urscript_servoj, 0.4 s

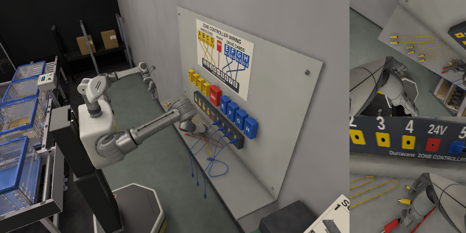R joints 105 23 -121 89 -137 38 -29, 675 53 789, 13 46 -88, 96 -27 0, 31, tips 14 18 124, 16 83 125, 7 47 80, -11 43 72. L joints 10 86 -5 92 -61 89 -109, 463 408 990, -23 -89 -38, -37 -28 89, 104, tips 9 10 133, 25 -112 135, 6 -113 135, -11 -113 131. Torso joints 634. Base. Camera 160 -1030 1856, 24 76 -60, 93 -37 -10
servoj([1.8248, 0.3978, -2.1035, 1.5493, -2.3829, 0.6690, -0.4991]) # right
rq_move(179) # right
set_thumb([0.014, 0.018, 0.124]) # right
set_index([0.016, 0.083, 0.125]) # right
set_middle([0.007, 0.047, 0.080]) # right
set_ring([-0.011, 0.043, 0.072]) # right
servoj([0.1786, 1.5041, -0.0894, 1.6100, -1.0599, 1.5487, -1.8992]) # left
rq_move(0) # left
set_thumb([0.009, 0.010, 0.133]) # left
set_index([0.025, -0.112, 0.135]) # left
set_middle([0.006, -0.113, 0.135]) # left
set_ring([-0.011, -0.113, 0.131]) # left
set_torso([0.634])
set_base([0.000, 0.000, 0.0000])

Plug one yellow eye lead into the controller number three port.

servoj([1.8234, 0.3988, -2.1044, 1.5495, -2.3828, 0.6680, -0.4996]) # right
rq_move(178) # right
set_thumb([0.014, 0.018, 0.123]) # right
set_index([0.016, 0.084, 0.125]) # right
set_ring([-0.010, 0.043, 0.071]) # right
servoj([0.1803, 1.5042, -0.0905, 1.6098, -1.0599, 1.5493, -1.8984]) # left
set_middle([0.007, -0.113, 0.135]) # left
set_base([0.000, 0.000, 0.0003])
